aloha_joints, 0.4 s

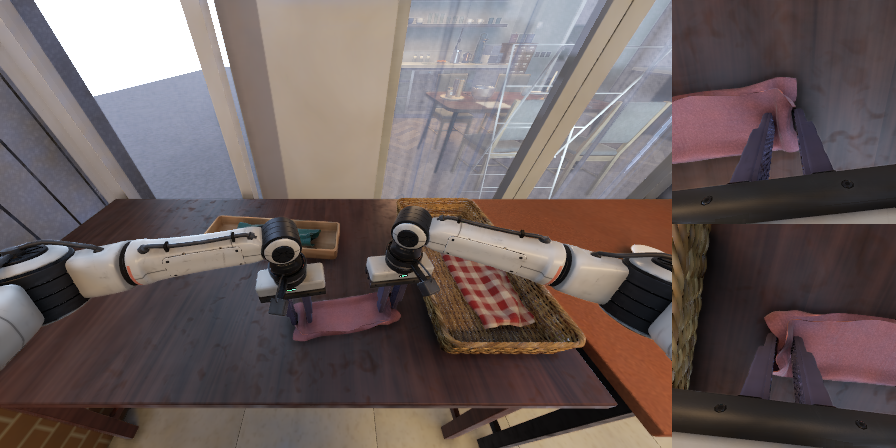R joints 70 33 -83 97 74 -87 55, 454 -128 14, 0 3 -100, -14 99 3, 19. L joints 73 29 -88 102 74 -85 81, 424 82 14, 0 -3 -100, -14 99 -3, 26. Torso joints 354. Base. Head 0 40. Camera 154 0 533, 77 0 -64, 0 -100 0
[1.271, 0.499, -1.543, 1.776, 1.295, -1.478, 1.421, 0.20, 1.223, 0.582, -1.450, 1.701, 1.292, -1.510, 0.962, 0.15, 0.354, 0.000, 0.000, 0.000, -0.002, 0.698]

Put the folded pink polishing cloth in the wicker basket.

[1.270, 0.453, -1.548, 1.737, 1.293, -1.491, 1.431, 0.06, 1.228, 0.547, -1.462, 1.692, 1.284, -1.514, 0.990, 0.20, 0.355, 0.000, 0.000, 0.000, -0.002, 0.696]
